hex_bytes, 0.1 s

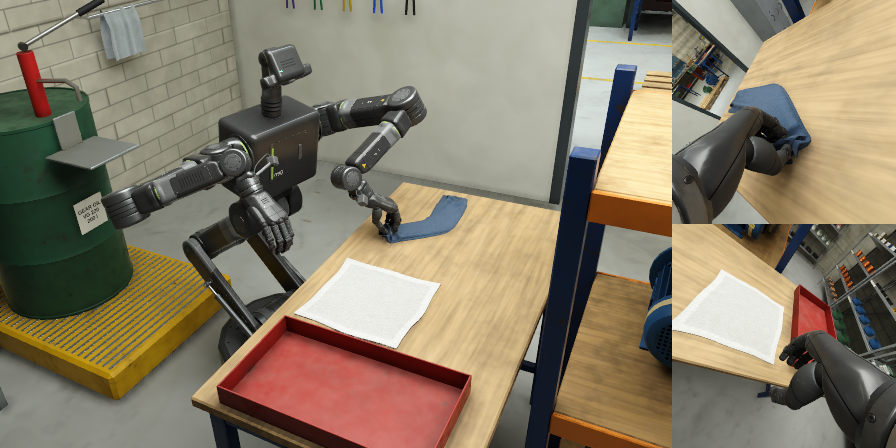R -187 791 1295, 0 100 0, 73 0 -68, 45, tips 15 17 124, 21 76 125, 4 77 125, -12 76 122, -28 79 109. L 105 935 1566, 4 100 1, -97 5 -23, 0, tips 17 -46 119, 21 -61 124, 4 -58 123, -12 -60 122, -28 -61 109. Base. Camera 953, -2 50 87, 100 5 0

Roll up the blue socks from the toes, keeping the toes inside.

8008008008008008008898008008008008008008008008008008008008008008008037F87FA7717EF7FDFFF8017F28038028117FA80B8167FE8008008007FF813800800800800
